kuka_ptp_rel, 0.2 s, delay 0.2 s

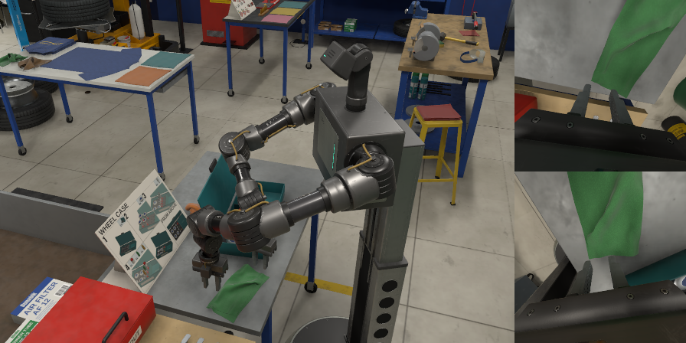R joints 71 -6 -115 92 -68 -20 -44, 361 16 907, 0 1 -100, 79 -61 0, 30. L joints 76 12 -107 72 -67 -7 33, 547 127 940, 0 1 -100, -88 47 0, 34. Torso joints 932. Base. Camera 557 1325 2168, -12 -83 -54, -99 15 -2

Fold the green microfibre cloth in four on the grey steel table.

R: PTP_REL {A1 0.25, A2 -0.01, A3 0.23, A4 0.01, A5 -0.18, A6 0.24, A7 0.01}
L: PTP_REL {A1 0.01, A2 -0.04, A3 0.01, A4 0.01, A5 -0.04, A6 -0.02, A7 0.06}
